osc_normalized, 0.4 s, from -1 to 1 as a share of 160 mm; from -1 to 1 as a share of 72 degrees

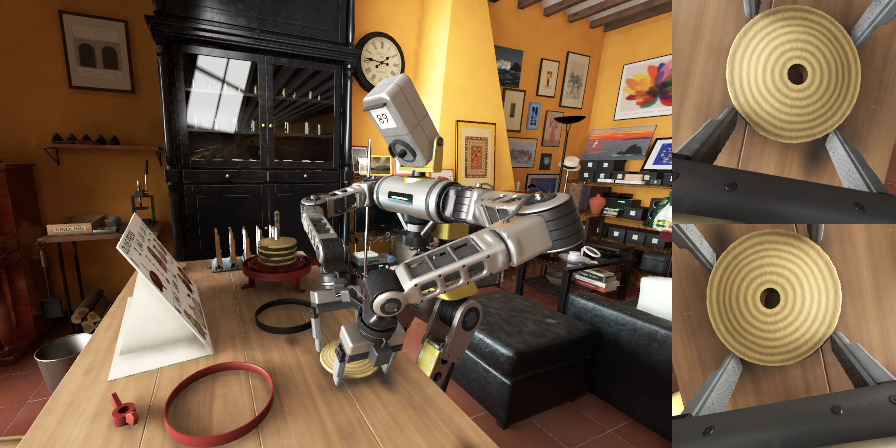R 421 192 19, 4 33 -94, 99 -11 0, 94. L 434 304 19, -4 -34 -94, -99 11 0, 94. Base. Camera 742 758 425, -46 -86 -20, -88 47 2

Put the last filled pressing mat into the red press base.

[0.006, -0.207, 0.372, -0.003, 0.000, 0.013, -0.71, -0.009, -0.212, 0.369, 0.000, -0.001, 0.020, -0.71, 0.000, 0.000, 0.000]
